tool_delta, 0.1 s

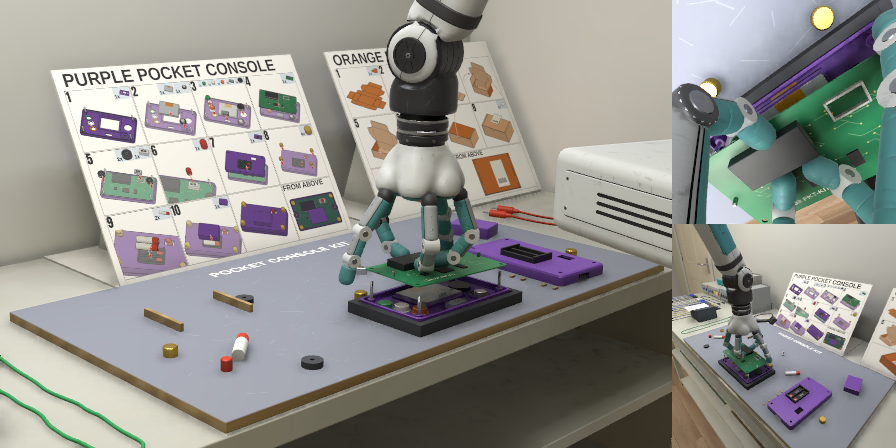R 104 361 1216, 0 100 0, 70 0 -72, 28, tips 0 -23 132, 91 -31 144, 12 18 132, -13 17 132, -89 -29 145. Base. Camera 424, 1 25 97, 100 -2 0

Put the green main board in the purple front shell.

R500500500500501499485t500504498i499501501m501494497r502496498l500500500 B500500500
